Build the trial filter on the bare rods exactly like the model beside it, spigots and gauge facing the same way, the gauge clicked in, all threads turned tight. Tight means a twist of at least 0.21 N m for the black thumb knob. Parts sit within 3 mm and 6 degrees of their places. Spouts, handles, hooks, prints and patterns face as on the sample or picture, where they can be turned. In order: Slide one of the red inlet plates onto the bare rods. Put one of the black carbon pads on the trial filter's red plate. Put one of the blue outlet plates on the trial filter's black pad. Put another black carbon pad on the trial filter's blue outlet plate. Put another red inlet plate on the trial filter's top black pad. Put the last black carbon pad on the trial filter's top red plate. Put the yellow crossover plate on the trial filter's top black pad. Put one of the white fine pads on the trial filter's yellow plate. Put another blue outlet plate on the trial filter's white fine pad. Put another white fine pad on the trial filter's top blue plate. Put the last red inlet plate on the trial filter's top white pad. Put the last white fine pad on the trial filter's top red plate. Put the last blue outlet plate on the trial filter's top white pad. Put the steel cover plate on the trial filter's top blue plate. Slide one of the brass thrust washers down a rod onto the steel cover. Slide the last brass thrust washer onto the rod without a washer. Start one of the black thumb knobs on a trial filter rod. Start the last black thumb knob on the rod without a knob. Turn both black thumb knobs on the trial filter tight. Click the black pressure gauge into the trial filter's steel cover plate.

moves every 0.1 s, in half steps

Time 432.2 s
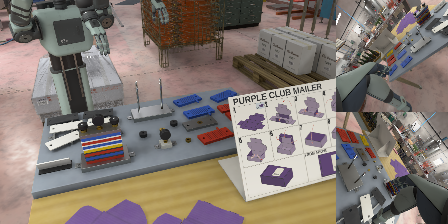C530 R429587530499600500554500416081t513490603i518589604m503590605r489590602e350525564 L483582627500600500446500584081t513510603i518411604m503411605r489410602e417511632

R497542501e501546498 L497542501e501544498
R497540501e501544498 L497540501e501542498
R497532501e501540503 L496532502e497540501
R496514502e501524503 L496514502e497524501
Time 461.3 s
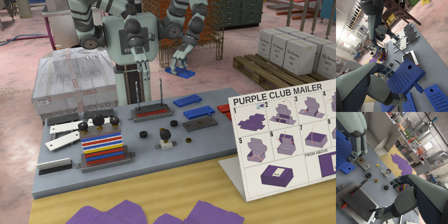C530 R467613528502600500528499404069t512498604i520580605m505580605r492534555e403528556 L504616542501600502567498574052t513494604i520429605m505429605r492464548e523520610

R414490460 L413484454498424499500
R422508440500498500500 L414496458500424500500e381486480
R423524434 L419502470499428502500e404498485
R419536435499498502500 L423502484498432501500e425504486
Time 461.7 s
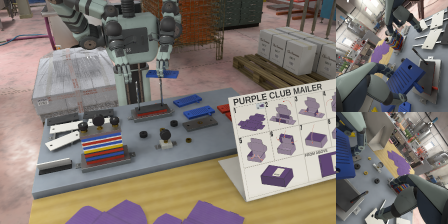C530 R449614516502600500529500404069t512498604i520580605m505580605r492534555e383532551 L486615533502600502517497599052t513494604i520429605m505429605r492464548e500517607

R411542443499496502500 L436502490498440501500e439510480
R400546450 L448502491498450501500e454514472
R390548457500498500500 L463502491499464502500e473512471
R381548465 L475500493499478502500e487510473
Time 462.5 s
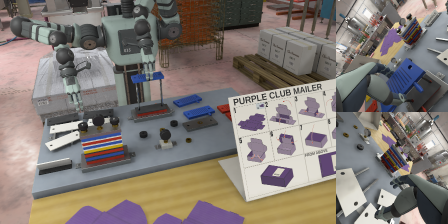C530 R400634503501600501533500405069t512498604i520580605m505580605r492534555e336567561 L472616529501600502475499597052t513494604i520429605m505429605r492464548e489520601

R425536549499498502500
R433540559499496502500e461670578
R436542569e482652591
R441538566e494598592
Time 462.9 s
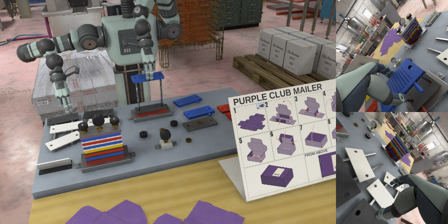C530 R384643516501600500535500406069t512498604i520580605m505580605r492534555e327602579 L472616529501600502475499597052t513494604i520429605m505429605r492464548e489520601

R459530555e497554580
R471520533e501526552
R478512510e502514530
R487506500500498500500e499500516
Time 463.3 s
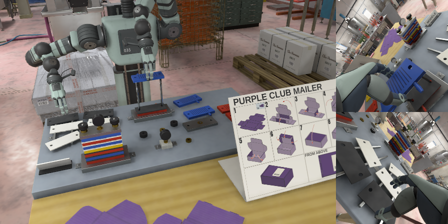C530 R377648523500600500535500406069t512498604i520580605m505580605r492534555e327611592 L472616530501600501475499597052t513494604i520429605m505429605r492464548e489520601

Re501500504
hold
hold
hold
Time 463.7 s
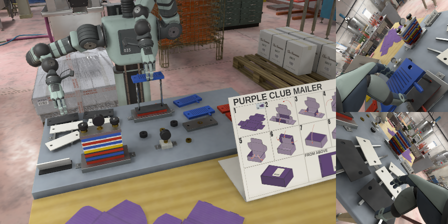C530 R376649523500600501535501406069t512498604i520580605m505580605r492534555e327611593 L472616529501600502475499597052t513494604i520429605m505429605r492464548e489520601

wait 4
R506498502 L505498504
hold
hold
hold
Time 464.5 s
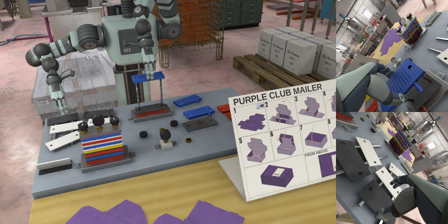C530 R377649523500600500535500406069t512498604i520580605m505580605r492534555e327610593 L473616530501600502475499597052t513494604i520429605m505429605r492464548e490520601

R503514503e496492505 L502500501e507502492
R503530503499502502500e495488509 L504504501499500502500e515504486
R504536501 L504506501e515504484
R504532501500500500500 L504508501e511506482
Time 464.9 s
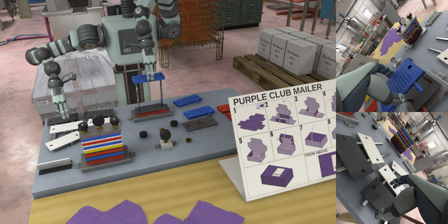C530 R377654523499600501535501406069t512498604i520580605m505580605r492534555e326609594 L473617529500600501475499597052t513494604i520429605m505429605r492464548e492520599

R501524502 L501508502e511506484
R501518502 L501506504e510506486
R501510502 L501504502e510506486
R501504502 L501506502e508506486
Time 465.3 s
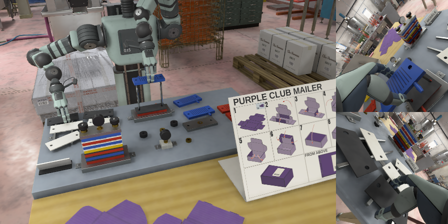C530 R377659523499600501535501406069t512498604i520580605m505580605r492534555e327611596 L473619529500600501475499597052t513494604i520429605m505429605r492464548e495522596

Le505506491
hold
hold
hold
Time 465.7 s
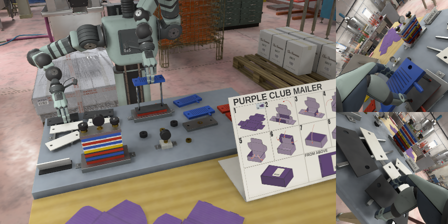C530 R377659523499600501535501406069t512498604i520580605m505580605r492534555e327611596 L473619529500600501475499597052t513494604i520429605m505429605r492464548e496522595

Rt500502500i500497500m500498500 L501510502t500483499i500508500m500508499r500500499
Rt500505500i500494500m500495500 L499522502t500485499i500506500m500507499e503512476
Rt500505500 L499526502t500487499e507516469
Rt500505500i500494500m500495500 L501528502t500488499i500505500m500506499e505516470
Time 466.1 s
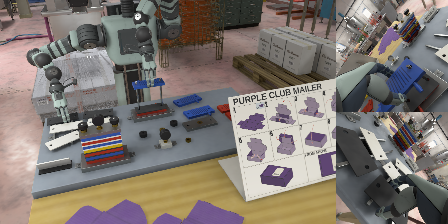C530 R377659523499600501535501406060t513502604i520575605m505576605r492534555e327611596 L473624529500600501475499597053t513494604i520429605m505429605r492464547e496524591

Rt500505500i500494500m500495500 L503534503t500489500e496518470
Rt500500501i500499500m500495500 L501542502500500500500t500490500i500504500
Rt500503500i499499500m500499500 L501556504m500505500
Rt501509500i499497500m500499499r500500499 L501570502
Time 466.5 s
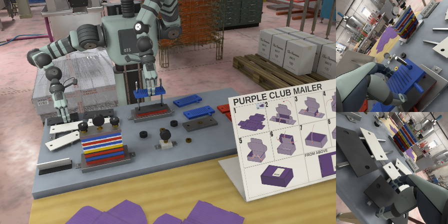C530 R377659523499600501535501406059t512502605i520573605m505574605r492534555e327611596 L473636530500600502475498597053t513494605i520429605m505429605r492464547e494529583

Rt501511500i499496500m500498499r500500497 L501574502t501490500e495552440
L501570502t501491500e505558441
Rt500508500i500495500m500496500 L503556503e508552452
Rr500500498 L503538503i499504500e511540464
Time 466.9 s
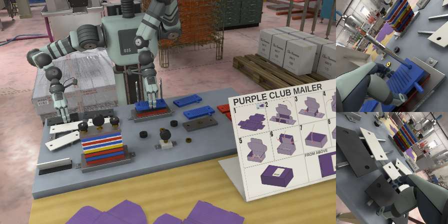C530 R377659523499600501535501406058t513504605i520574605m505574605r492534552e327611596 L473650530500600502475498597053t513495605i520429605m505429606r492464547e494540571

Rr500500498 L501520504e506524479
L501508502e500512492
Rr500500498 L501502502r500500501
hold
hold
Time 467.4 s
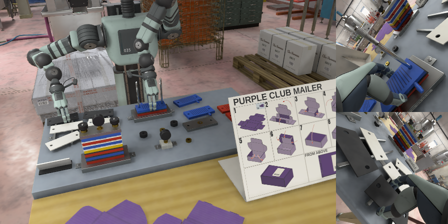C530 R377659523499600501535501406058t513504604i520573605m505574605r492534550e327611596 L473651530500600501475499597053t513495605i520429605m505429606r492464547e495543569

R500480500r500501498 Lt500493500i500503500m500504500
R499462498 Lt500498500i500501500m500501500
R503452488 Lt500501500i500499500m500499500
R509448478
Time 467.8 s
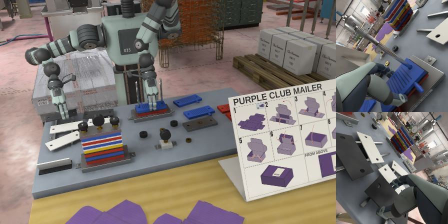C530 R377653521499600501535501406058t513504604i520573605m505574605r492535548e326608593 L473651530500600501475499597055t513496605i520428605m505428606r492464548e495543569

R519448464r500501499 Lt500501500i500499500m500499500
R532448453 L501498502t500501500i500499500m500499500
R549450446500502500500 L501494502t500503500i500497500m500497500
R562452443 L501490502t500504500i500496500m500496500
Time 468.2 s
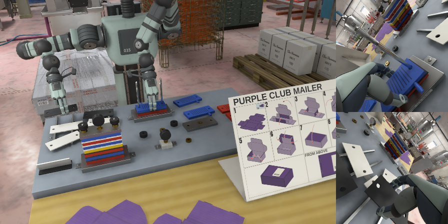C530 R384642511499600501534501406057t513504604i520573605m505574605r492535547e326593576 L473651530500600502475499597058t513497605i520426605m505427606r492464548e495543569

R577454452500502500500 L501472502t500503500i500496500m500495500r500501502
R588454463 L501450502t500501500r500501504
R597454481498502499500 L501422504t499500500r500502505
R603456497 L501404504r500501505
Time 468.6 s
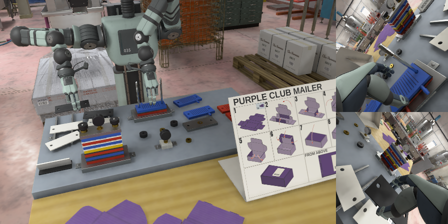C530 R402632502499600501533501406057t513504604i520573605m505574605r492535547e338572557 L473641529500600501475499597065t513500605i520423605m506422606r492465551e498536575

R604456509 L501396504502500501500r500501504
R603456518500502500500 L503394505
R601456525e591434458 L514398502
R599458533499502498500 L534410499
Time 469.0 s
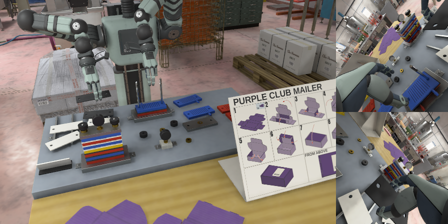C530 R425623505499600500532501405057t513504604i520573605m505574605r492535547e357555545 L474618530500600502475498597065t513500605i520423605m506422606r492466555e505525590

R593462540 L573442494e570490539
R587466544500502500500 L607478492500498500500e589506524
R586476548e596444501 L622498490
R579484550500502500500e592446514 L624502488
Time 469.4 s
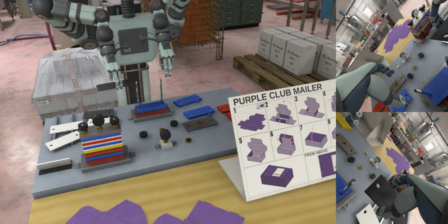C530 R445616514500600500531500405057t513504604i520573605m505574605r492535547e377542544 L495611527500600502474498597065t512500605i520423605m506422606r492466555e523525598

R568494553 L621506492498498499500
R558500552500502500500 L615510492
R553504547 L607524492
R553504539501502498500 L598540491
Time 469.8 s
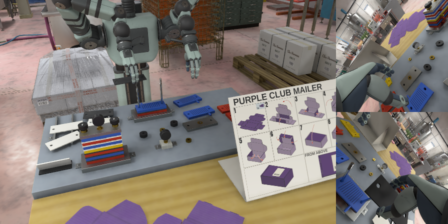C530 R459616524500600500529500404057t513504604i520573605m505574605r492535547e395535547 L520614525500600501474499596065t512500605i520423605m506422606r492466555e540531603

R554504530e569484520 L592552491
R550504521500502500500e564484525 L586560492
R546504513 L583560493499498498500
R541502508 L581558494
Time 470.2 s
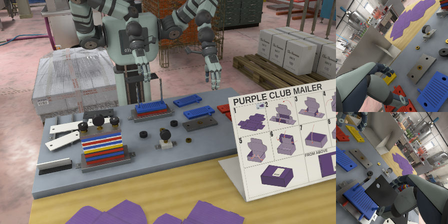C530 R471617529500600500528500404057t513504604i520573605m505574605r492535547e409532551 L541626522500600501473499596065t512500605i520423605m506422606r492466555e551541603

R530500503 L581558494
R520500502 L581558493
R510500503t499508500i500495500 L579558492
L576556495498498499500
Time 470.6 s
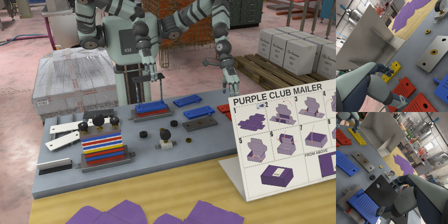C530 R477617530500600500528500404057t512504604i520573605m505574605r492535547e414533552 L559640520500600501473499596065t512500605i520423605m506422606r492466555e558551602

R496500501500502500500 L568548497e523546492
L554536495e516540488
L537526496
L523516500
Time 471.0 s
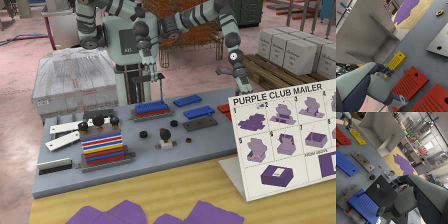C530 R477617529500600500527500404057t511504604i520573605m505574605r492535547e415533552 L572649519500600501472499596065t512500605i520423605m506422606r492466555e562559601

L510506501
hold
Rt501509500m499496500
hold
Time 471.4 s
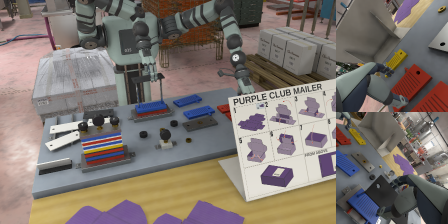C530 R477617529500600500527500404057t511504604i520573605m505574605r492535547e415533552 L573650519500600500472500596065t512500605i520423605m506422606r492466555e562560600

hold
hold
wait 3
R495500503 L496496501
R493500502 L494496500
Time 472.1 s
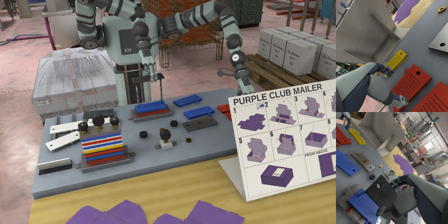C530 R476617530500600500527500404057t512504604i520573605m505574605r492535547e415533552 L573650519500600500472500596065t512500605i520423605m506422606r492466555e562560600

hold
Rt502508500
hold
hold
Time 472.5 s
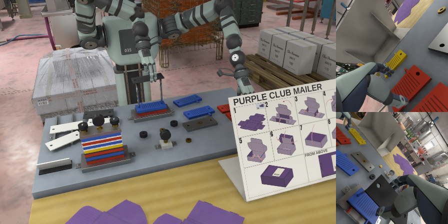C530 R476617530500600500527500404057t513503604i520573605m505574605r492535547e414533552 L573650518500600500472500596065t512500605i520423605m506422606r492466555e562560600

R499500502 L498512501
R502502501498502501500 L498528501
R502504501 L498534501
R499506502 L499532502
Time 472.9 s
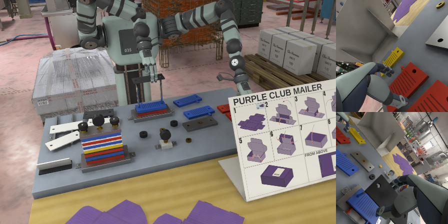C530 R477618529499600499526499404057t513503604i520573605m505574605r492535547e416533552 L573656518500600500472500596065t512500605i520423605m506422606r492466555e563563598

R498508501 L498524501501500498500
R498508501500500500500t499509500 L498518501
R498506501 L498510501500500500500
R498506501 L497504503
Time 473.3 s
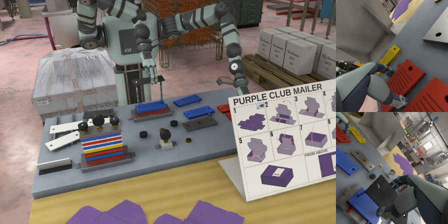C530 R477620529499600499526499404057t512504604i520573605m505574605r492535547e417534552 L573660518500600501472499596065t512500605i520423605m506422606r492466555e563565596

L498500501
hold
hold
R497510503 Li500501500m500501500
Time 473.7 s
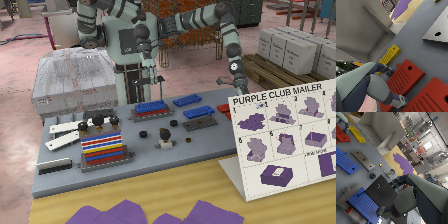C530 R477621529499600499526499404057t512504604i520573605m505574605r492535547e417534552 L573660518500600501472499596065t512500605i520423605m506422606r492466555e563565596

R497522503t501513500i499493500m500494499r500500501 Lt500496500i500504500m500504500
R498528501t501518499i499490500m500492499 Li500505500
R498530499t501519499r500501500 Lt500496500i500505500m500505500
R498534501t501520499i499490500m500491499 Lt500496500i500505500m500505500
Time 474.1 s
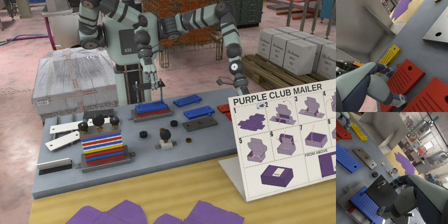C530 R477627529499600499526499404056t512504604i520573605m505573605r492536548e420536550 L573660518500600501472499596057t513496605i520428605m505427606r492466555e563565596

R497542503 Lt500496500i500505500m500505500
R498550501 Lt500501500i500499500m500505500
R498556501 Lt500496500i500501500m500502499
R498560501e528542477 Lt500489500i500504500m500504499r500499499
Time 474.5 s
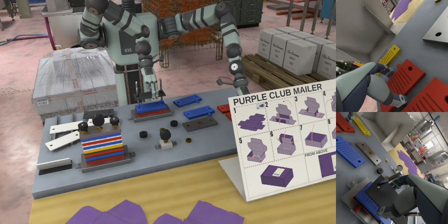C530 R477639530499600499527499404056t512504605i520573605m505573605r492536547e425542547 L573660518500600501472499596055t513496605i520429605m505429605r492466555e563565596

R498558501 Lt501481499i499508500m500506499r500500497
R498548501 Lt501481499i499509500m500508499
R498536501 Li499510499m500509498r500500498
R498522501 Lt501482498r500500498
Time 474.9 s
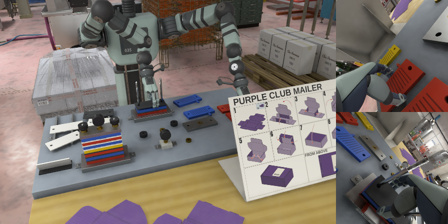C530 R477649530499600499527500404056t512504605i520573605m505573605r492536547e431550544 L573660518500600501472499596052t513494605i520429605m506429605r492466552e563565596

R498510501 Lr500500498
Lr500500498
hold
Lr500500498
hold
Rt501514499i500492500m500493499 L498494501
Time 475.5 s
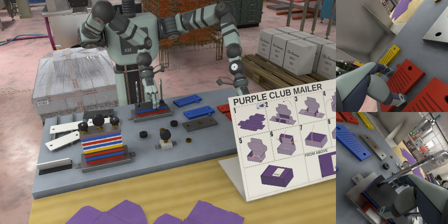C530 R477650530499600499527499404056t512504605i520573605m505573605r492536547e431551544 L573660518500600501472499596052t513494605i520430605m506429605r492466549e563565596

Rt500505500i500497500m500498500 L497476503m499509499r500499499
Rt500499500i500501500m500501500 L495454503500502500500
L482438503500514500500
Ri500501500m500501500 L465432504500528500500
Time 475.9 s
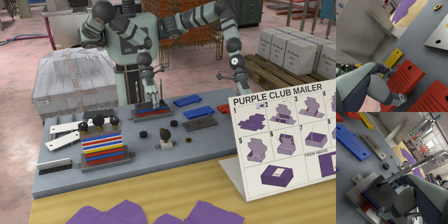C530 R477650530499600499527499404060t512502604i520574605m505575605r492536547e431551544 L571652519500600501476499597052t513494605i520430605m505430605r492465548e562560600

Rt500499500i500501500m500501500 L440434505500550500500r500499499e500474529
R498496501t500498500i500503500m500503500 L420442510499570502500
R498494501t500495500i500505500m500505500r500499502 L411446512499580502500
R498490501t500497500r500499504 L408446509500580500500
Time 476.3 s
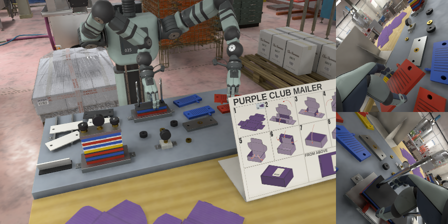C530 R477649530499600499527499404065t512500604i520577605m505577605r492536548e431550544 L556639521500600501524499597052t513494605i520430605m505430605r492464547e562554605

R498470501r500499504 L408446509500580500500
R498446501r500499505 L407446510499582502500
R497420503r500499504 L407446510499580502500
R497400503r500499503 L409446511499578502500
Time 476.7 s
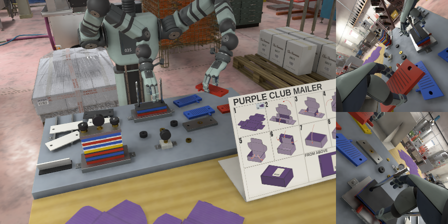C530 R477638530499600499526499404069t512498604i520580605m505580605r492535553e426543547 L536628522500600500576500565052t513494605i520430605m505430605r492464547e556548601

R497390503r500499502e447448526 L409446511500580500500
R493392502502496501500t501500500 L409448511500580500500
R477408502502472501500 L407452510502580501500
R458430502500444500500 L410460509499580502500
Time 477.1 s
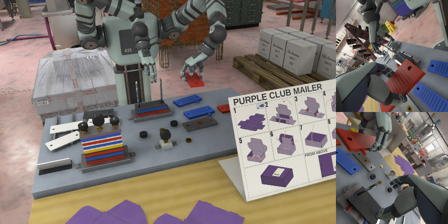C530 R475616530499600500535500406069t513498604i520580605m505580605r492534555e410532552 L516617525500600501600500509052t513494605i520430605m505430605r492464547e545543592

R439462501500420500500 L408474509499580502500
R429486500502406501500e325556457 L405486510500580500500
R425498501502400501500 L407496510500580500500
R424500503500400500500 L410502509500578500500
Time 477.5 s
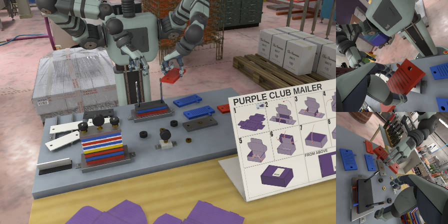C530 R460611530499600500586501448069t513498604i520580605m505580605r492534555e374541545 L496614527499600501586501449052t513494605i520430605m505430605r492464547e531542579

R426498505498400499500 L413504512500576500500
R427498506500398500500 L417504513498574499500
R428502504500400500500 L430504513498564501500
R430510503500402500500e491518495 L443504508499552502500t500482498
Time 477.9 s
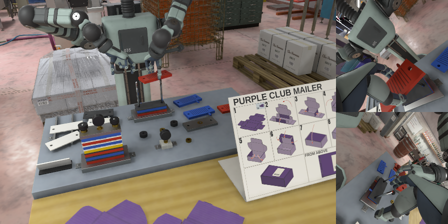C530 R444611530500600500598500522069t513498604i520580605m505580605r492534555e356553547 L478615529499600501546501411052t513494605i520430605m505430605r492464547e512543570

R434532504499402502500 L461502505500538500500
R437556502499406502500 L476500505500524500500
R441572503500414500500 L490498505500510500500
R446584505500420500500 L501498504500502500500
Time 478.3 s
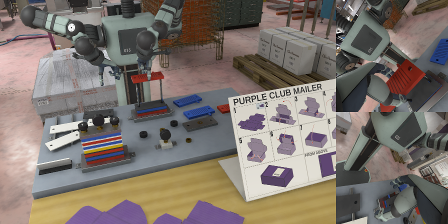C530 R429623531500600500560499580069t513498604i520580605m505580605r492534555e362552544 L471615529499600501526502404052t512494604i520430605m505430605r492464547e505545567

R451582504498426501500 L503498503
R456576502498432501500
R462568503500440500500e607458492
R466558503500450500500e636440511
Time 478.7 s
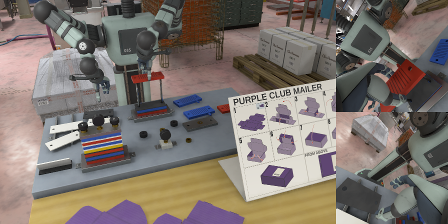C530 R419640531500600501512499599069t513498604i520580605m505580605r492534555e380545540 L471616529499600501526502404052t512494604i520430605m505430605r492464547e505545568

R468546503498458501500e649454518
R474536505498466501500e628482512
R483524501498476499500e594502507
R491512502e551508503
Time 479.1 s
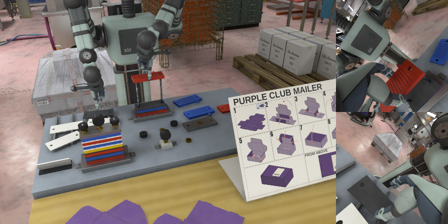C530 R413648531500600500486500599069t513498604i520580605m505580605r492534555e407539543 L472615530499600501527501404052t512494604i520430605m505430605r492464547e505545568

Re517506499
R499500502500500500500
hold
hold
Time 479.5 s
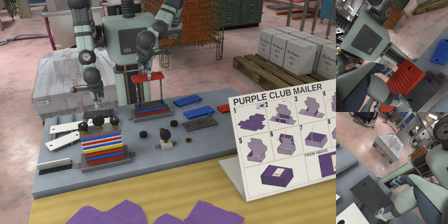C530 R413649531500600500485500599069t513498604i520580605m505580605r492534555e410540543 L471615529499600501527501404052t512494604i520430605m505430605r492464547e505545567

hold
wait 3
R503498505
L503500505
R503498503
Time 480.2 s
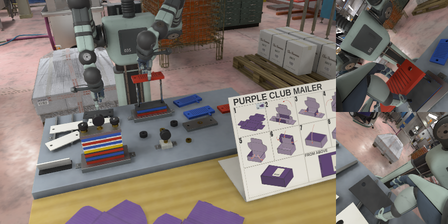C530 R413649531500600500485500599069t513498604i520580605m505580605r492534555e410540543 L471616530499600501527502404052t512494604i520430605m505430605r492464547e505545568

L503498503
hold
hold
R500516500500498500500 L501500504498502499500
